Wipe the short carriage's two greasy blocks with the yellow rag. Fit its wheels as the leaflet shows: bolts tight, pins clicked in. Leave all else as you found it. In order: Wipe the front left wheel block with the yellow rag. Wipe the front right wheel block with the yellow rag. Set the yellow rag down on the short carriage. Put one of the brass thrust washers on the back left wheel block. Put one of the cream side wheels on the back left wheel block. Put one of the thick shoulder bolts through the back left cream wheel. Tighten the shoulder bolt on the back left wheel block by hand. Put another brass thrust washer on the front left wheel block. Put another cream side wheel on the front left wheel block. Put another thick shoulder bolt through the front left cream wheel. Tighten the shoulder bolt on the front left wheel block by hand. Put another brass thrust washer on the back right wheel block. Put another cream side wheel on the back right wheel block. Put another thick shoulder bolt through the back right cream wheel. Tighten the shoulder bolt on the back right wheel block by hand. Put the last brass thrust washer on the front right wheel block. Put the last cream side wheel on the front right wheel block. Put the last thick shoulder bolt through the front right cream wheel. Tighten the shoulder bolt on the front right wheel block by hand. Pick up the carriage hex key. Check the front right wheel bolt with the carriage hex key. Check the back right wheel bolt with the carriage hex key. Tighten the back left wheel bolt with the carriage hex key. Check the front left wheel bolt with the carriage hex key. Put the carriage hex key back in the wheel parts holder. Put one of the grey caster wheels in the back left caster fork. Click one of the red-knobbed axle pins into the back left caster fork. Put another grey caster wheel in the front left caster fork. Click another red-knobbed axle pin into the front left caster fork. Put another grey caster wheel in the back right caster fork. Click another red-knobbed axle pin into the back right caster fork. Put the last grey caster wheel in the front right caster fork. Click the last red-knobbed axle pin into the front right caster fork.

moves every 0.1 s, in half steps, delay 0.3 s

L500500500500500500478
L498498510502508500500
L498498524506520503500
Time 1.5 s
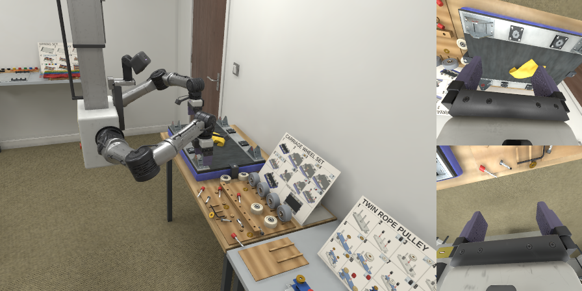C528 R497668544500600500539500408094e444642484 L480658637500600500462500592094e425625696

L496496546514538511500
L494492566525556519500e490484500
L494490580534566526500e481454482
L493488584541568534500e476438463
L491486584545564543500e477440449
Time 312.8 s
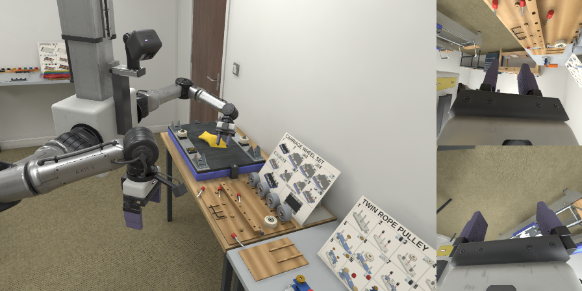C528 R465624398500600500477500403094e388600381 L519674591482573434596500473038e461627668

B507490500
B516478500
B525466500
B531459500
B533456501
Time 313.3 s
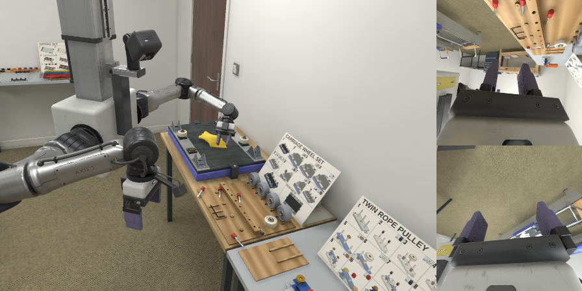C528 R466625397500600500477500403094e389600380 L519674591482573435596500474038e462627666

B531458501
B526465501
B518475500
B508489500
hold
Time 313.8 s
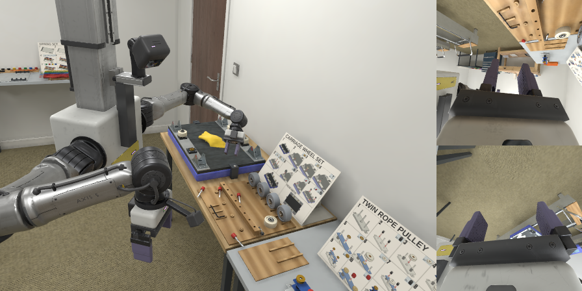C528 R476624375500600500477500403094e399600356 L529674568482573434596500474038e472627642

hold
hold
hold
hold
hold
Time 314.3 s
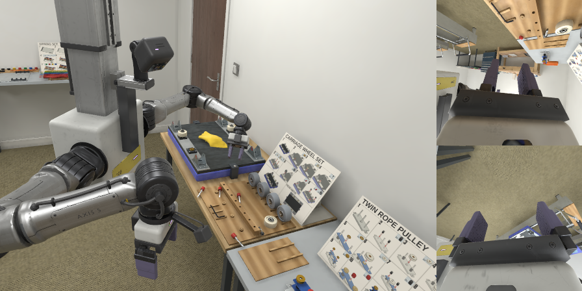C528 R480624366500600500477500403094e403600348 L533674559482573435596500474038e475627635

hold
hold
L510510488503506492536
L525522474509516485500
L543538455515528474500
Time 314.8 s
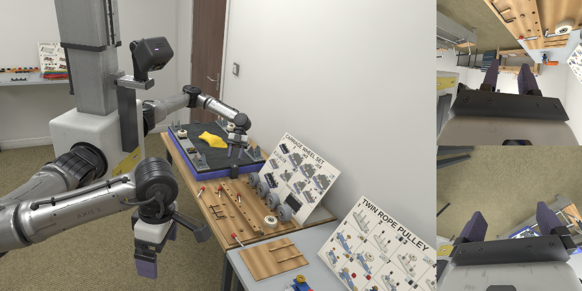C528 R480624366500600500477500403094e403600349 L533674559482573434596500474038e475627635

L558552439519538465500
L568562429523546461500
L572564426525552462500e597508410
L573566424527556464500e593506399
L573564424528556466500e587508390
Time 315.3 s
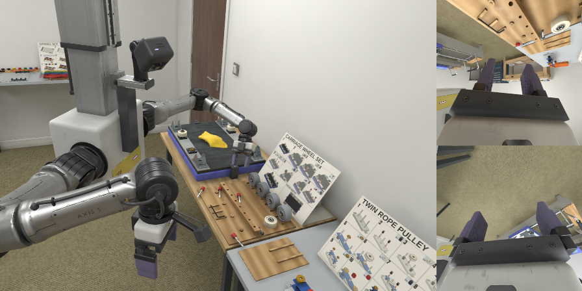C528 R480624365500600500477500403094e403600348 L540680552484581443590489459050e487629627

L573566424530558469500e581514378
L575564424531558473500e570520370
L572560428530556479500e559522364
L565554434529552483500e544522370
L550542450523540488500e527518395
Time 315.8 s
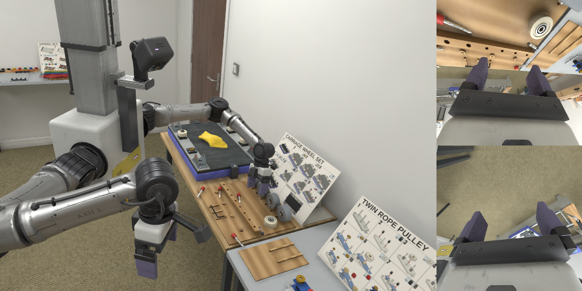C528 R480624365500600500477500403094e403600348 L561699529492596474547481414074e512632599

L532526469516528493500
L517514487509514496500
hold
hold
hold
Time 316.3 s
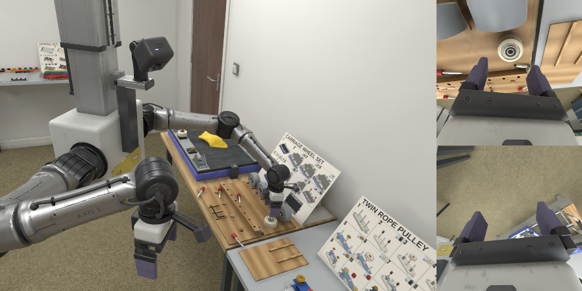C528 R480624365500600500477500403094e403600348 L575711514498600497508497400074e522637569

L502512502
L502528502
L500546500
L500556500
L500556502
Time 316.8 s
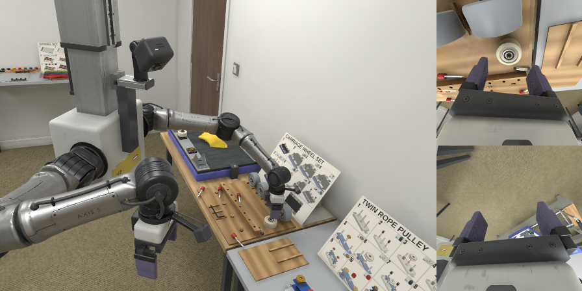C528 R480624365500600500477500403094e403600348 L577713514500600500505500400074e522638567

L500544502
L500528500
L502514500
L502506500
hold
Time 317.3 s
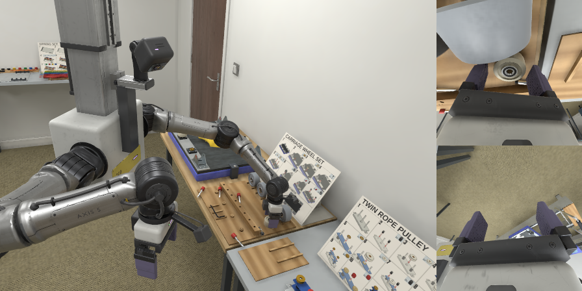C528 R480624365500600500477500403094e403600348 L577725514499600500504500400074e521646564

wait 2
L500500500500500500460
L500500500500500500460
L500500500500500500460
hold
L500500500500500500460
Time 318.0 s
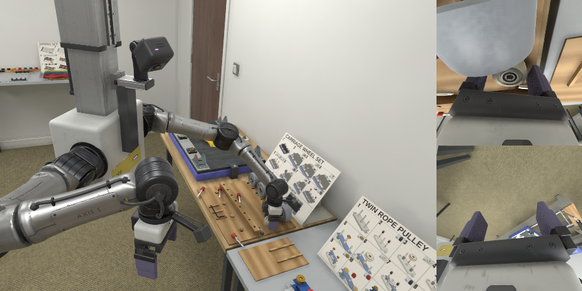C528 R480624365500600500477500403094e403600348 L577728514500600500505500400074e521648563

L500500500500500500460
L500500500500500500490
L500500500500500500490
L500500500500500500490
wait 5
L500496500
L500488500
L494474509500496500500
L484462522500490500500e500464543
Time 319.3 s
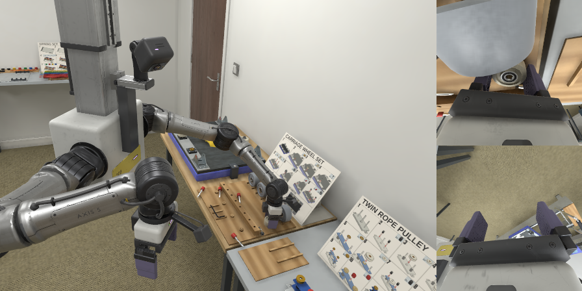C528 R480624365500600500477500403094e403600348 L577728514500600500505500400057e521648563

L468458545500480500500e496454570
L449462568500470500500
L434466586500462500500
L424468594500458502500
L422468596500456502500e451468613
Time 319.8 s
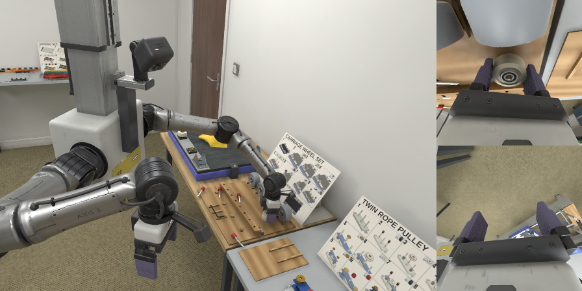C528 R480624365500600500477500403094e403600348 L573721519500600499512499401057e521641572

L424470596502456502500e442468609
L423470598502454502500e435472604
L422472598500454502500e422480604
L423470598500456500500e416486597
L423470598502456500500e406488593
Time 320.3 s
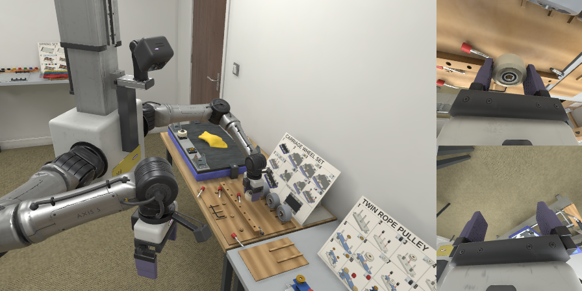C528 R480624365500600500477500403094e403600348 L556713540501600499545499411057e509632603

L423472598502456502500e397494587
L423470598500456502500e388496581
L423470598500454502500
L422470598502454500500
L424470596502456500500
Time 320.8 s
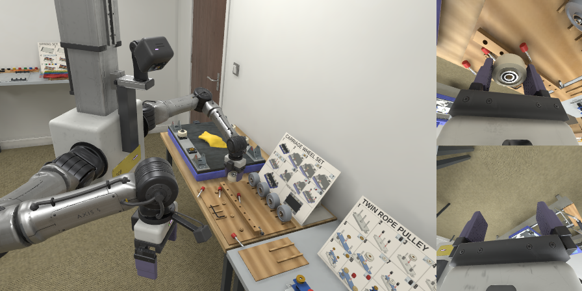C528 R480624365500600500477500403094e403600348 L533704569501600500580500440057e485628628

L423472598500456502500
L423476598500454502500
L421482600502454500500e357522517
L421490600502456500500
L422502598500456500500
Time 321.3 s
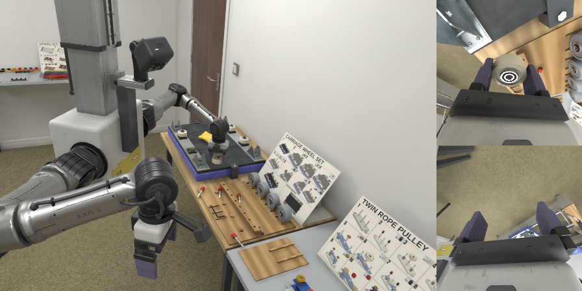C528 R480624365500600500477500403094e403600348 L513696595500600500597500477057e450630644

L424510596500456500500e382506487
L429514591500458500500e398508482
L442516575502464502500e426510483
L458514551502476502500
L478506531500486500500
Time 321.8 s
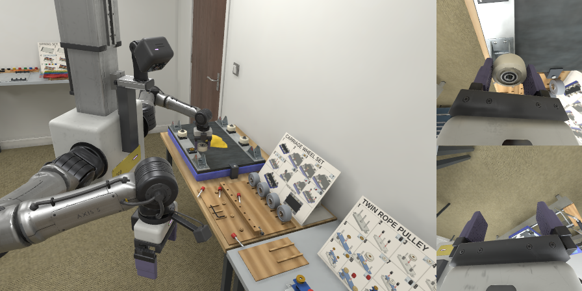C528 R480624365500600500477500403094e403600348 L491695621501600500598499519057e414634645

L492502513
hold
hold
hold
L498506510
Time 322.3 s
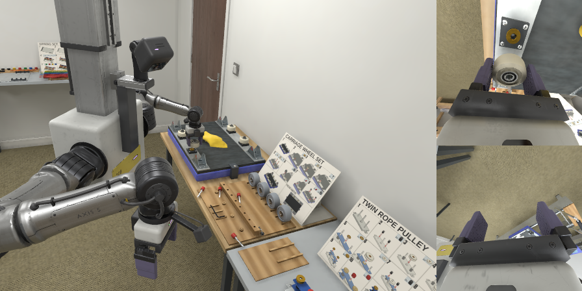C528 R480624365500600500477500403094e403600348 L481697634500600500592500539057e402635642

L493516519
L486528532
L485536540502500500500
L488534534e494510497
L492526521
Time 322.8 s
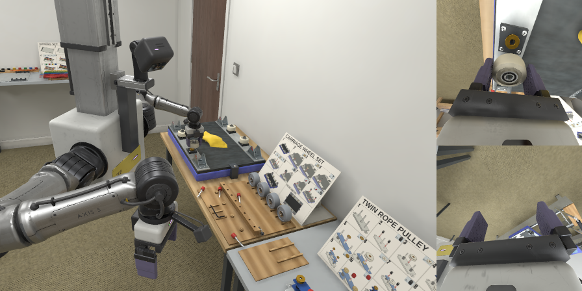C528 R480624365500600500477500403094e403600348 L481700636500600500592500538057e401635642

L496518509
L497512504
hold
L500500500
hold
